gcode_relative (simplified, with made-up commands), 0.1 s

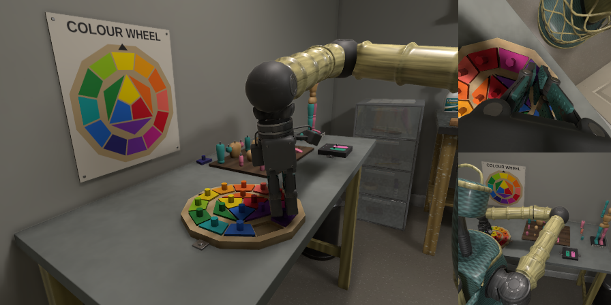R 408 217 47, -3 -12 -99, -78 62 -5, 8. Base. Camera 62 571 297, 80 -53 -27, -56 -83 -4

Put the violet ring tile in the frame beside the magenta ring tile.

G91 G1 X0.0 Y0.0 Z0.0 A0.0 B0.0 C0.0 S0.0
